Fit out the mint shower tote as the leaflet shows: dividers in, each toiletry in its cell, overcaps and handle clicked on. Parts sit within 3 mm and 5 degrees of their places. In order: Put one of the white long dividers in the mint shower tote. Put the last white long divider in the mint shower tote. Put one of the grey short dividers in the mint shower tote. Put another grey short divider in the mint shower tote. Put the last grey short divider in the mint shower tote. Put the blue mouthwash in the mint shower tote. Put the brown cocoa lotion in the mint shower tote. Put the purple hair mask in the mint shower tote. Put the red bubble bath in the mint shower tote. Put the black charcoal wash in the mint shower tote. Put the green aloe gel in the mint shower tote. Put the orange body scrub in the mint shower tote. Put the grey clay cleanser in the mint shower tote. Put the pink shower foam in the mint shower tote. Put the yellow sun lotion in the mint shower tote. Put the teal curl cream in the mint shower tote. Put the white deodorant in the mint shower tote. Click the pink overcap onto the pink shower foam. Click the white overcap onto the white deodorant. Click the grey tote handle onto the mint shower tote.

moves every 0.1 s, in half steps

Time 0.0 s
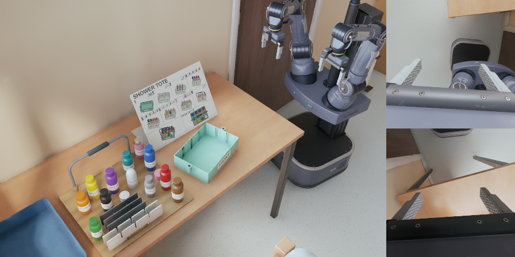C544 R602783679500600500550500414110e640751743 L662778620500600500450500587110e721746664

R501498503 L501498503
R501496503 L501496503
R502490501e500492500 L501490503e500492500
R502482501e500480500 L502482501e500480500
R501474503e500472500 L502472501e500472500
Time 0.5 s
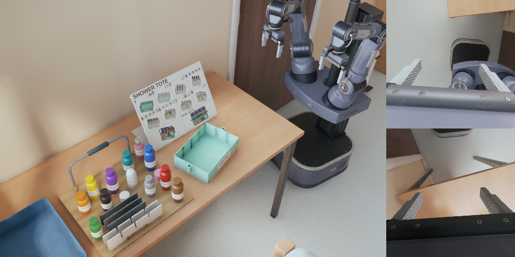C544 R602781679500600500550500414110e640749742 L662775620500600500450500587110e721744664

R501464503e500464500 L501464503e500464500
R502456501e498460499 L501458503e500460500
R502448501e499458496 L502450501e497456501
R501448503e499460496 L502446501e496458501
R501448503e499458496 L501448503e496456501
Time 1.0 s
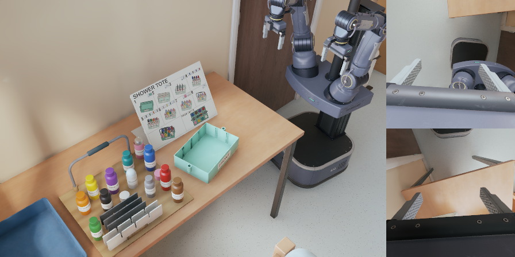C544 R602768679500600500550500414110e640739742 L662763620500600500450500587110e720733664

R501454503e500458500 L501454503e499458502
R501458503e500458500 L503458503e499458502
R501458503e500458500 L501456503e500458500
R501460503e500458500 L501460503e500458500
R502456501e500458500 L502458501e500456500
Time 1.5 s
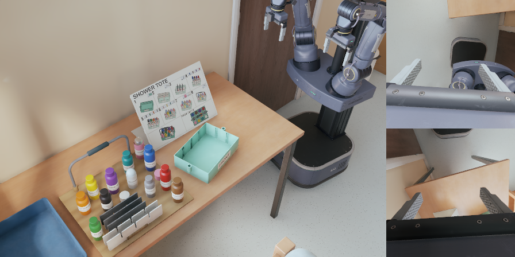C544 R602757679500600500550500414110e640727742 L662751620500600500450500586110e720722665

R502456501e498458499 L502456501e500458500
R501458503e500458500 L501456503e500458500
R501456503e500458500 L501456503e500458500
R501458503e500458500 L503458503e500458500
R501456503e500458500 L503456503e500458500
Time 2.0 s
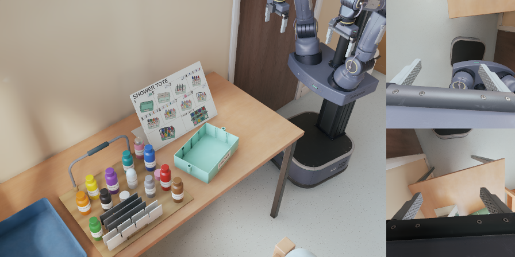C544 R602745679500600500550500413110e640716742 L662740620500600500450500586110e720710664

R501456503e500460500 L501456503e497458501
R502456501e500458500 L501458503e497458501
R502460501e500458500 L501460503e500458500
R501458503e500458500 L502458501e500458500
R501458503e500458500 L502458501e500458500
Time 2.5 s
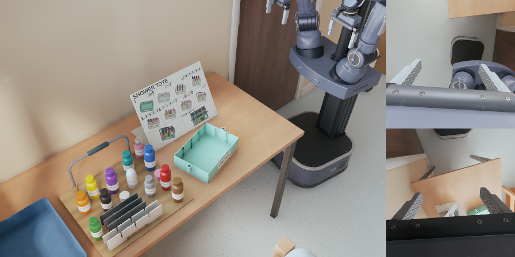C544 R602734679500600500550500414110e640704742 L662728620500600500450500587110e720699665

R501456503e500458500 L501456503e500458500
R501456503e500458500 L501456503e500458500
R503454503e500458500 L503454503e500458500
R503456503e500458500 L503456503e500458500
R501458503e498460499 L501458503e500458500
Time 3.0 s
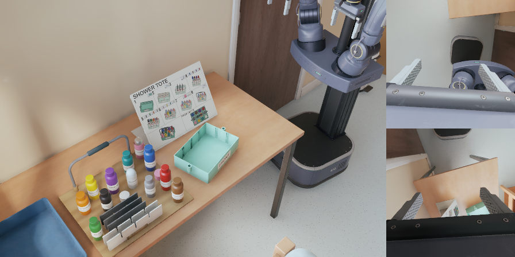C544 R602722679500600500550500414110e640693742 L662717620500600500450500587110e721687664

R502460501e500458500 L501460503e500458500
R502466501e501456503 L501466503e504458501
R501474503e501462504 L504474501e504464499
R501482503e499478504 L504482501e502478501
Le500492500
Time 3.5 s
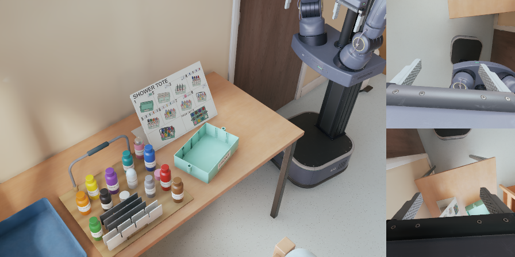C544 R602715679500600500550500414110e640683743 L662710620500600500450500587110e721678664

L501496504
hold
hold
hold
B500501500
B501505498
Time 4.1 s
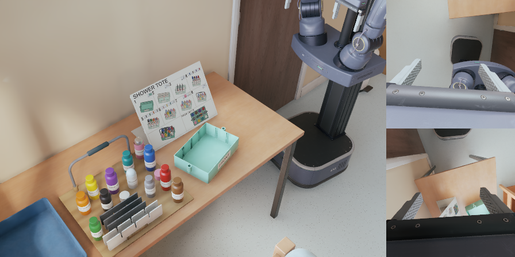C544 R602715679500600500550500413110e640683742 L662710620500600500450500587110e721677664

B502510495
B504516493
B505523491
B507529488
B508533485
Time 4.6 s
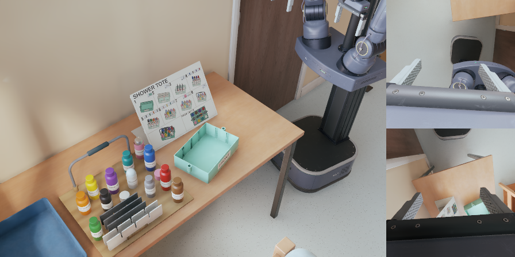C544 R604715671500600500547500412110e643683735 L662710610500600500453500588110e722677654

B509539483
B510544481
B512549479
B513553477
B514556475
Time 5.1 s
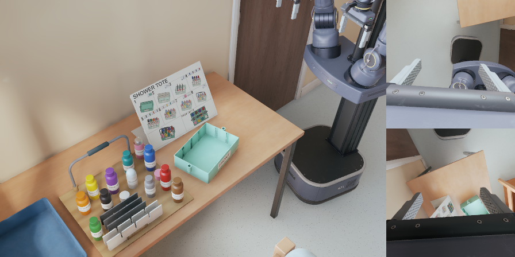C544 R608715654500600500540500408110e651683715 L660710589500600500460500592110e724677629

B515560474
B515563473
B516566471
B517568470
B518571469
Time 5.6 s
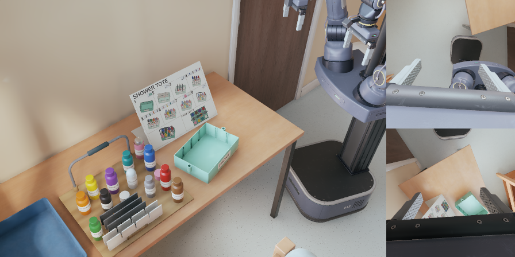C544 R610715630500600500530500405110e659683686 L656710559500600500470500595110e723677593

B517571469
B518572469
B518572469
R502498501 B518571469
B518572469
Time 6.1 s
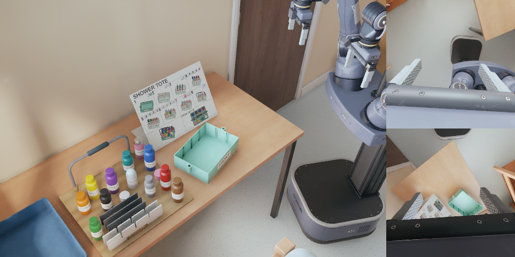C544 R610715603500600500519500402110e665683654 L647710528500600500481500598110e718677554

B517571469
B516566471
B517567471
B516563473
B515561474
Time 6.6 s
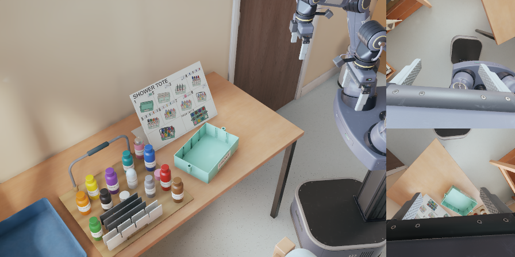C544 R606715578500600500508500400110e667683622 L635710499500600500492500600110e708677517

B514557475
B513553477
B511548479
L503498505 B510544481
B509539483
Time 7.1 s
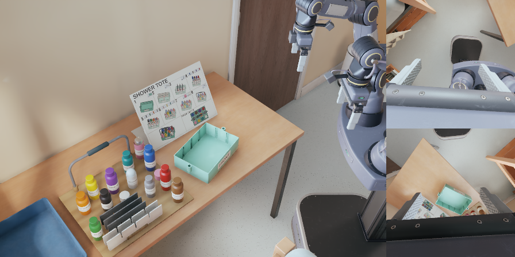C544 R602715560500600500500500400110e667683598 L624710479500600500500500600110e699677489

B508534485
B507528488
B505523490
B504518492
B503511495
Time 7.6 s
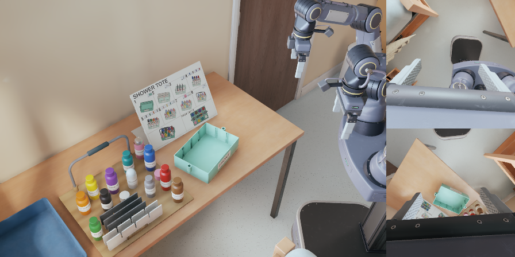C544 R600715551500600500496500400110e665683585 L619710469500600500504500600110e692677475

B501505498
B502503498
B508504495
B516508491
B524512487
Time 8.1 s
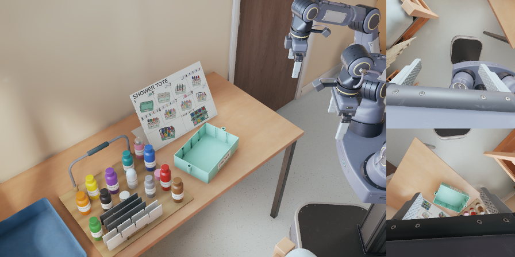C544 R596715551500600500494500400110e662683583 L613710469500600500506500600110e688677473

B532516482
B538519478
B545523475
B549525472
B553526470
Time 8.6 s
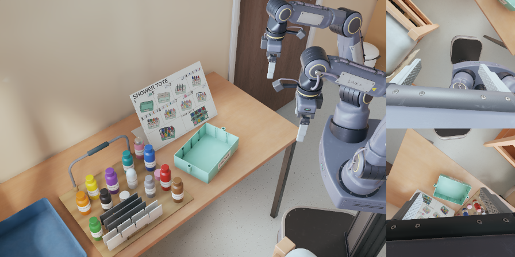C544 R574715551500600500485500401110e645683577 L583710467500600500515500599110e661677466

B559529467
B561530466
B564531464
B563530464
B564531463
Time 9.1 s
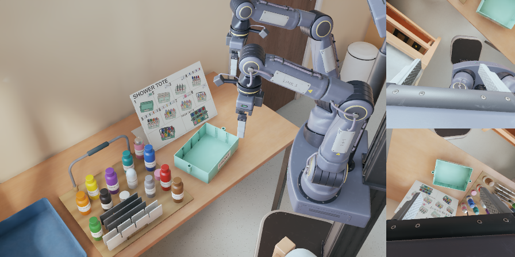C544 R542715555500600500472500404110e617683572 L541710471500600500528500596110e618677459

B561530465
B559529467
B558529468
B552526471
B548524473
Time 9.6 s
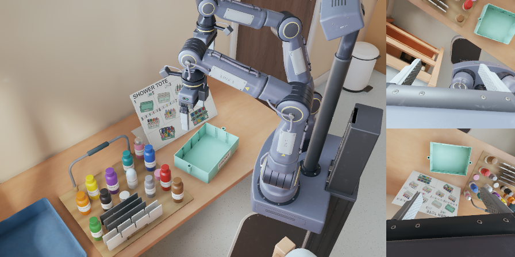C544 R514715562501600500461500408110e590683570 L503710478500600500539500592110e578677458

B543521476
B536518479
B528515483
B521511488
B514507493
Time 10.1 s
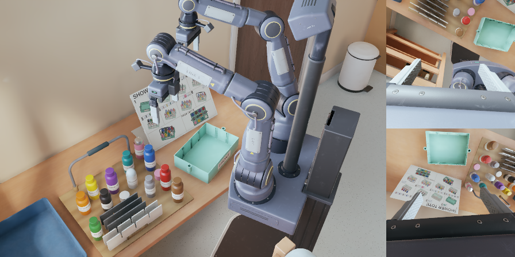C544 R500715567500600500455500411110e575683570 L483710484500600500545500589110e554677459

hold
hold
hold
hold
hold
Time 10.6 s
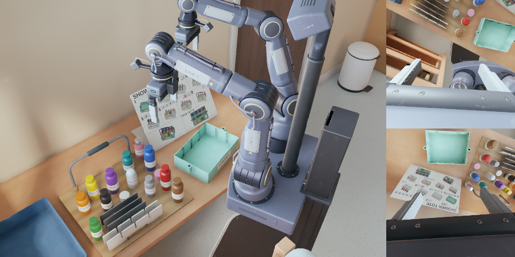C544 R500715567500600500455500411110e574683570 L483710485500600500546500589110e552677459

hold
hold
hold
R525506519501490503500 L494524492500490500460
R547512541502478507500 L482554484500480500460
R572516562503466509500 L473582479500470500460
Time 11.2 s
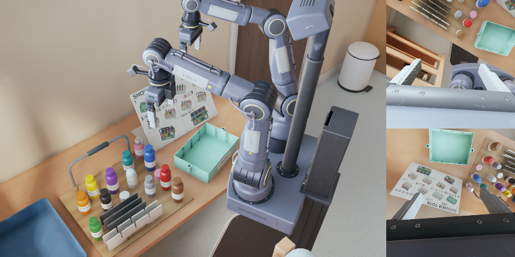C544 R504717572498600501462500408110e581681574 L480716483501600500539500592108e552677459

R586520571504460512500 L466598474499462502460
R596524580504454514500 L460612468499456502460
R597524581502454513500 L458614467499456502460
R596524580500454513500 L458614467502456501460
R596524580500454513500 L456614467502456501466
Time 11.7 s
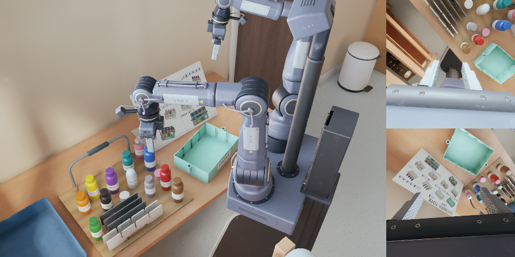C544 R528723592486599499502499400110e613682583 L470745475501600500502500600035e546678464

R596524578500454513500 L456614467499456502500
R597524576498452512500 L456614467499456502500e434516566
R597524576498452512500 L456614467501458503500e424524563
R595524576496454511500 L456612467501458503500
R597524575494454511500e537514497 L459616465499458502500
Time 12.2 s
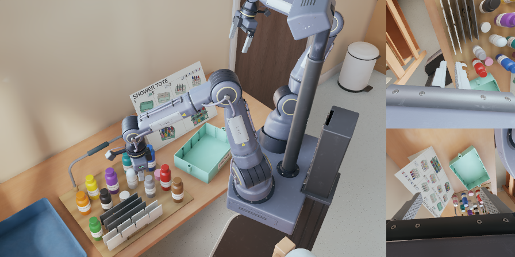C544 R554731614476596488544500410110e634687580 L458776467501600500462500593016e527683480

R596522572494454511500 L460612468499460502500
R594522571494456511500 L463610471499462502500
R589522568493458508500 L466606474501466503500
R568516550494466506500 L478582482501478503500
R546510532497476503500 L489556490501488503500
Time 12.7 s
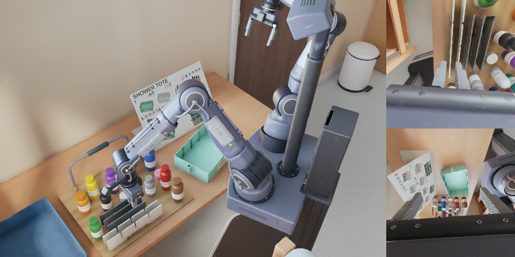C544 R577736632475592471574500433110e632686582 L449804460501600500436501577016e505697485

R526504517 L496530494
R511500506
R503500499
hold
hold
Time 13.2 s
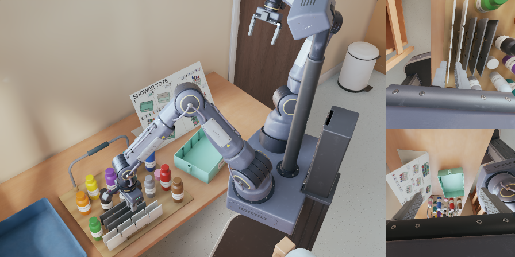C544 R580737635476592470578500437110e629685582 L449808459500600500434500575016e502699485

hold
hold
R503498497
hold
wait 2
L501524498
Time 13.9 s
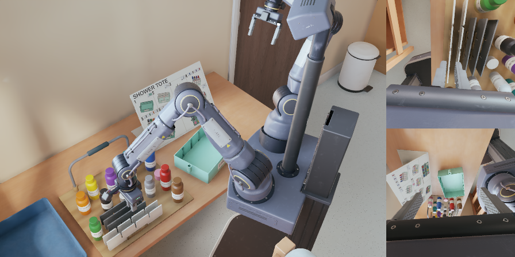C544 R580737635476592470578500437110e629685582 L449808459500600500434500575016e502699485

L501552498e472530510
L501574498
R501498498 L502584501
L503586499
L503584499499500502500
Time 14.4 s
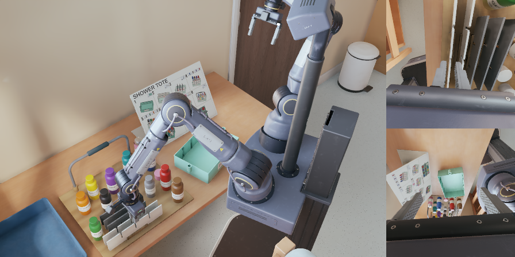C544 R580737635476592470578500437110e629685582 L449830459500600500434500575016e492709486

L501566498
L501546498500500500484
L501524498
hold
L503500499
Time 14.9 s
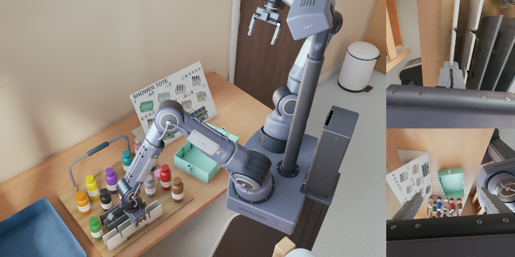C544 R580737635476592470578500437110e629685582 L449838459500600500434500575004e487716484

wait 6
L503498499
hold
hold
hold
L503470499
L502438501
